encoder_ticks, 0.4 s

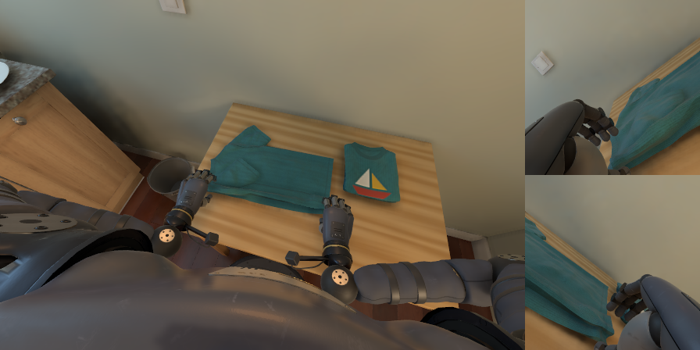R joints 38 43 -113 132 -47 -100 104, 347 -125 821, 55 0 -83, 83 0 55, 42, tips 15 18 124, 21 75 126, 4 75 126, -13 76 122, -28 78 110. L joints 25 68 -100 134 -56 -79 112, 347 238 821, 55 0 -83, -83 0 -55, 42, tips 15 -18 125, 21 -75 125, 4 -76 125, -12 -76 121, -27 -78 109. Torso joints 702. Camera 115 15 1395, 48 11 -87, 22 -98 0
2479,2534,761,3545,1512,908,3231,42,15,18,124,21,75,126,4,75,126,-13,76,122,-28,78,110,2337,2827,910,3569,1411,1154,3327,42,15,-18,125,21,-75,125,4,-76,125,-12,-76,121,-27,-78,109,702

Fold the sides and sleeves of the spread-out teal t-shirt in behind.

2466,2544,782,3580,1491,899,3194,42,15,18,125,21,75,126,4,76,125,-13,76,122,-28,77,109,2339,2847,914,3605,1403,1146,3316,42,15,-18,125,21,-75,125,4,-76,125,-12,-76,121,-28,-78,109,701
